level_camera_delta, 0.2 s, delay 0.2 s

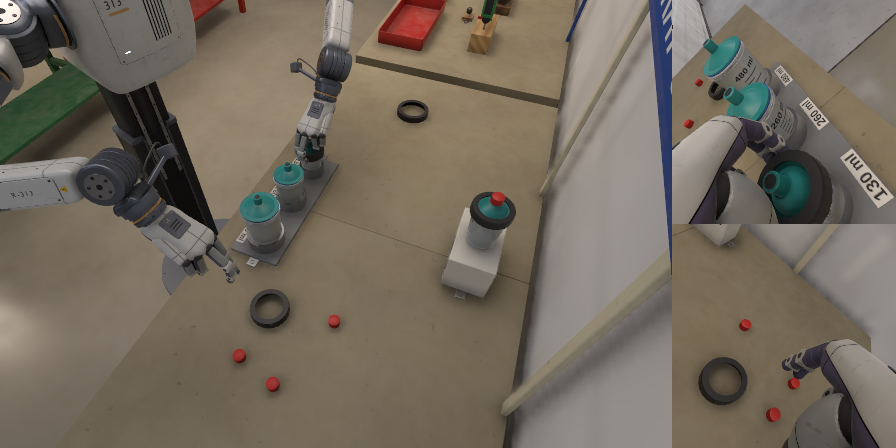R -244 638 421, 0 100 0, 92 0 -40, 96, tips 15 -10 124, 24 104 125, 6 105 126, -9 40 66, -21 39 59. L -71 738 849, 0 100 1, 48 -1 88, 65, tips 17 -7 124, 24 -87 125, 7 -87 125, -10 -43 56, -22 -42 51. Base. Camera 1731, 0 78 63, 100 1 0

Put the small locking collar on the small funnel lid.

R502500500500500500500t500500500i500501500m500500500r500500500l500500500 L500508501501584501485t503456490i498523497m500521496r500500500l500500500 B500500500
